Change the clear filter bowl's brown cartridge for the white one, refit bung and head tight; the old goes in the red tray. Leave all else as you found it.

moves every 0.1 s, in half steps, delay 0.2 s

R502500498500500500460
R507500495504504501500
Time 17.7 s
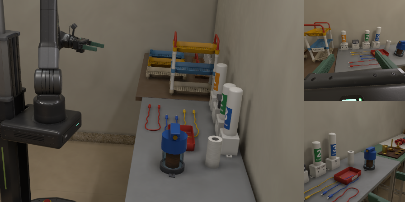C522 R445646783597509478479490403110e389567742

R516500490508508501500
R527500484514516502500
R538500479520522501500
R544502476524526502500
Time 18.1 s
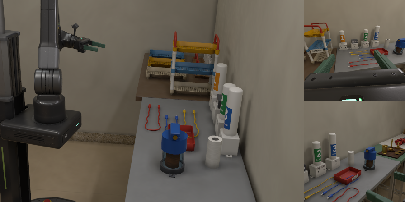C522 R447646782596511474475493403095e390567743

R544502474524528502500
R543502472524528500500
R543504472524528500500
R543504472524528500500
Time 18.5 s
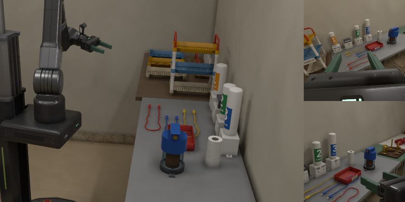C522 R456646778589518458456510411070e395567743

R541504470523528497500
R541504470523530497500
R539504469523530495500
R539504469523528495500
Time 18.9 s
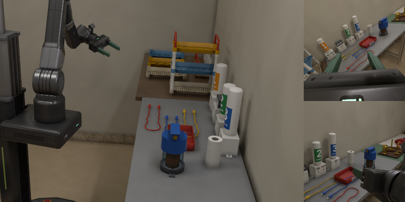C522 R465647772578526443438525426070e401568743

R537504469523528495500
R537504467523530495500
R537506467521530493500
R535506467521530493500
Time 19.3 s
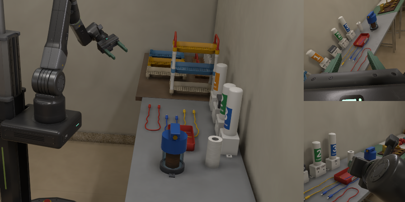C522 R474649765565534432425539447070e408568743

R535506467521530493500
R535504467519530493500
R533506467519530493500
R534506465520530491500
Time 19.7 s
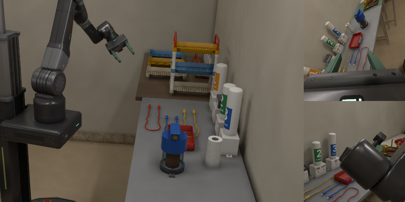C522 R482650758550543425417550473070e414568741

R534506465518530491500
R532506464518530491500
R532506464518532491500
R532504464518532491500
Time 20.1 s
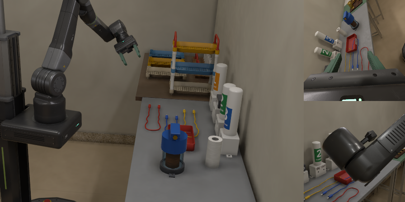C522 R489652751535551422418557500070e421569739

R532506462518530491500
R532506462516530488500
R532504462516532488500
R530504460516532490500
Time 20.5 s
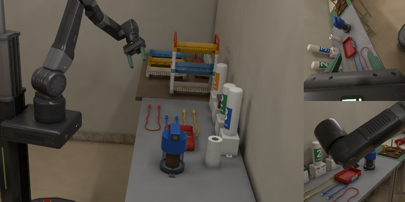C522 R496653743520560422426561528070e427569736

R531504458516532488500
R531506458514532488500
R528506460514532488500
R529504458514532488500
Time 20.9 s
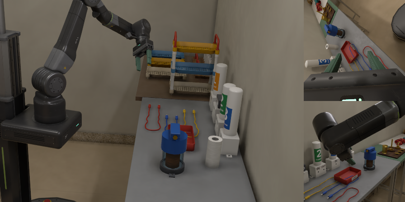C522 R504654735507568427441562552070e433570733

R529504456512532488500
R529504456512532488500
R529504454512532488500
R528502452512534488500
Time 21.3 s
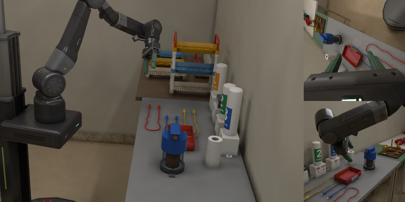C522 R510656726495574433462561570070e439571728

R528504452512534488500
R528504450510532487500
R526502449510532487500
R526502447510534487500
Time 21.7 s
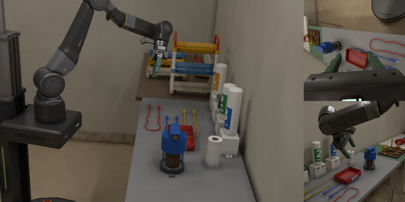C522 R517657715486581443488556582070e445572723

R526502445510534487500
R525502445510534487500
R523502443508534487500
R521502440508534487500
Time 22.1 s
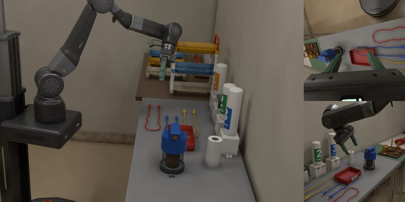C522 R524658704481586454514549586070e450573716

R521502439508532487500
R522500437508532487500
R520500436508534487500
R518500434508534487500
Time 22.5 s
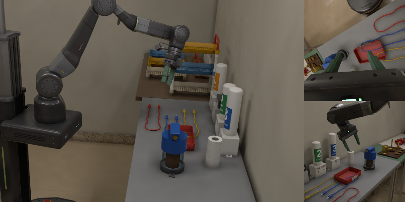C522 R529659691478591465541541582070e454574709

R516500432508534487500
R515500429506534487500
R515500427506534487500
R513502427506534489500
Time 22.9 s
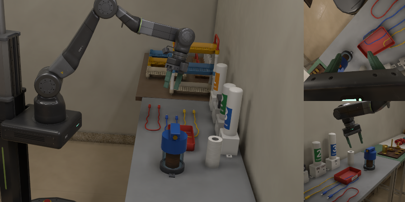C522 R534659676479595476564531570070e458575700

R511500425506534489500
R508500422506534487500
R506498420506536487500
R504500420506536489500
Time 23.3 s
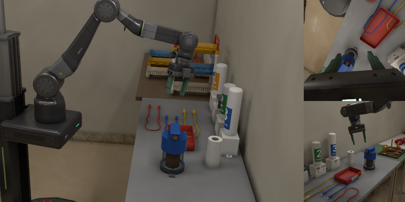C522 R537659660483598486583522551070e460577691

R502500419506534489500
R498500417504534486500
R497498415504534486500
R495498414504534488500
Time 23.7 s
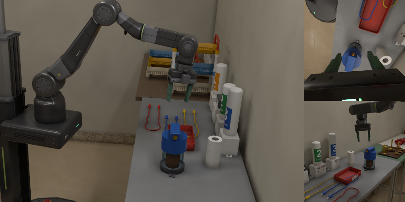C522 R538660642489599494595512528070e461579681

R492500418504532488500
R490498432503526490500
R491496452501520492500
R494498473501512496500
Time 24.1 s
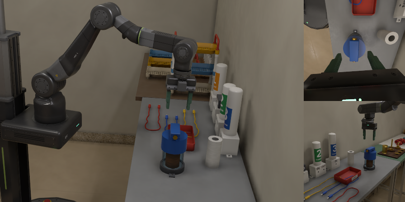C522 R537660623497600499600503503070e461581671

hold
R498498500
hold
hold
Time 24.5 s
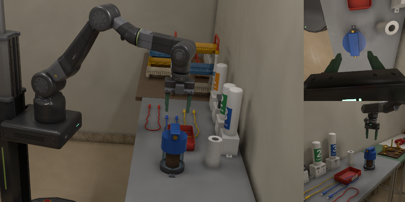C522 R536660618500600500600500496070e460582667

hold
hold
R495498503
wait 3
R500518502500502498494
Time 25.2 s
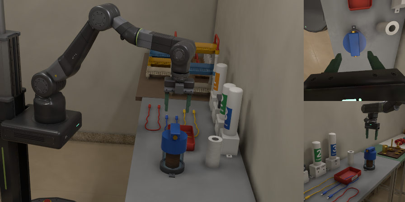C522 R536659618500600500600500496070e460581667

R499542504
R499564504500502500500
R499576504
R500576502
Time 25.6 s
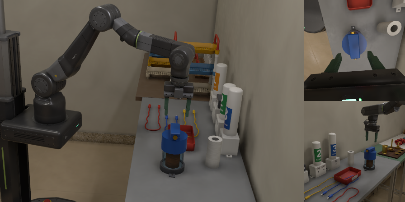C522 R536666618500600500600500495070e461582667

R498566502498502500500
R498548502
R498530502500500500500
R498512502
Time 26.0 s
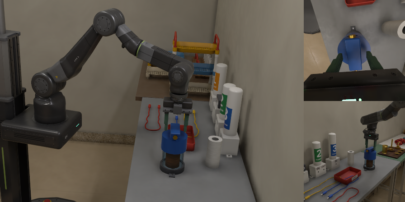C522 R536682619500600500600500494064e465586666

hold
R498498502
R498498502500500500460
R498498502500500500460
R500498500500500500460
hold
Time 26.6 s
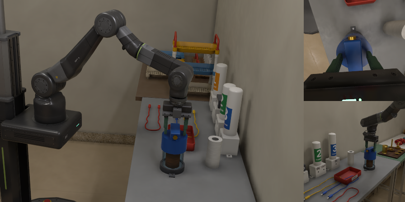C522 R536685619500600500600500494064e466587665

R498500502
R498498502500500500460
R500498502500500500490
R500498502500500498490
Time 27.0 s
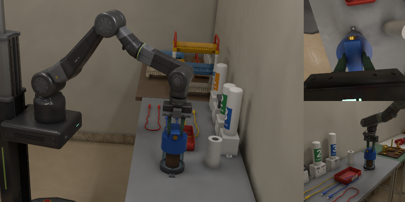C522 R536685618499600500600501494038e466587665

R500498502500500498490
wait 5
R500498502500490500500
R500498502500478500500
R500498502500460500500
R500498502500442500500
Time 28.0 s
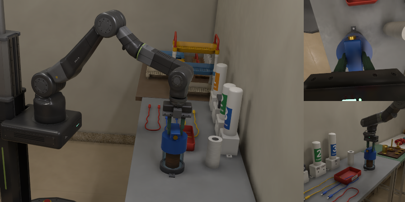C522 R536685618500600500600500498038e466587665

R500498502500422500500
R500498502500406500500
R500498502500400500500
R500498502500400498500
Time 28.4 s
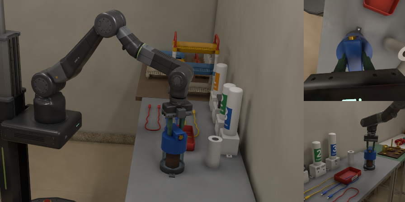C522 R536685618500600500590500544038e466587665

R498498502500400498500
R498498502500402500500
R498498502500402500500
R498498502500402500500
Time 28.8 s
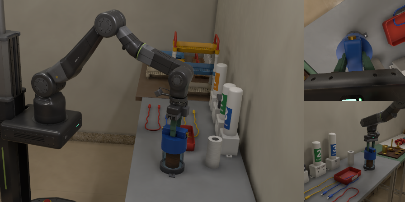C522 R536684618500600500534500594038e466587665

R498498502500402500500
R498498502500402500500
R498498502500402500500
R498498502500402500500
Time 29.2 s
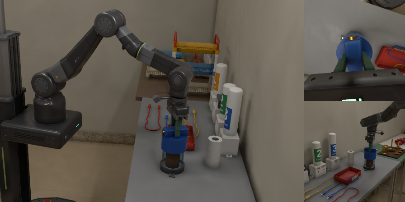C522 R536684619500600500461500592038e466587666

R498498502500402500500
R498498500500402500500
R498498500500400500500
R498498500500408500500
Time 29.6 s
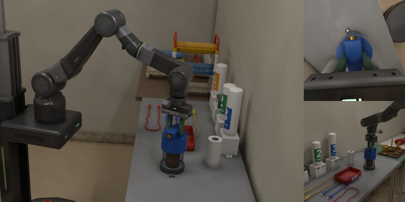C522 R536684619500600500409500541038e466587666

R500498500500444500500
R500498500500480500500
hold
hold
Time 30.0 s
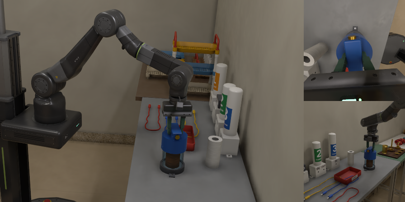C522 R536684619500600500401500489038e466587665

R500498500500502500520
hold
hold
hold
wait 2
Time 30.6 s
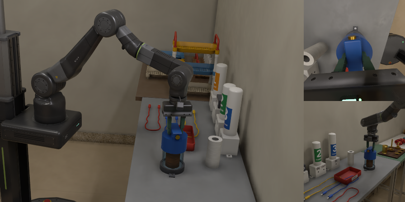C522 R536684619500600500401500488048e466587665

R496494501500502500500
R498468502500516500500
R498444502500536500500
R497456504500566500500
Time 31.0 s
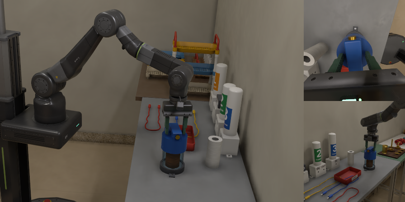C522 R536683618500600500400500491058e466587665

R498484502500592500500
R500498502500604500500
R500500502500606500500
R498498502500606500500
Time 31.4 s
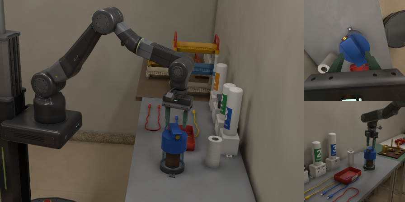C522 R536676618500600500411500545058e463584666

R498498500500606500500
R498498500500606500500
R498500502500608500500
R498498502500608500500
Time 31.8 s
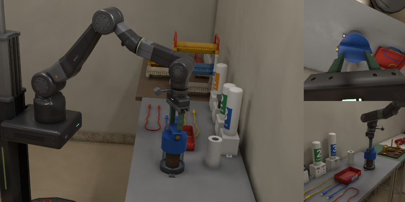C522 R536676618500600500471500596058e464585666

R498498502500606500500
R498498502500606500500
R498498502500606498500
R498498502500606498500
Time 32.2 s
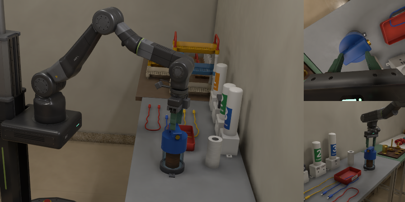C522 R536676618500600500550500587058e464585666

R498502502500602500500
R500524502500578500500
R500542502500548500500
R498538502500524500500
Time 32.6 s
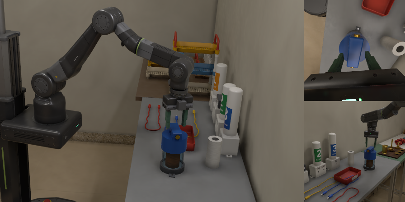C522 R536677619500600500596500528058e464585666

R498520502500510500500
R498506502
hold
R498498500500500500460
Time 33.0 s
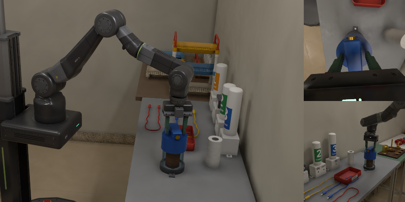C522 R536684619500600500599500511058e466587665

R498498500500500500460
R498500502500500500460
hold
R498498502500500500460
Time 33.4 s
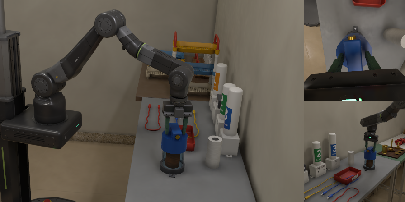C522 R536684618499600500599501511052e466587665

hold
R500498502500492498500
R500498502500456498500
R500498502500418498500
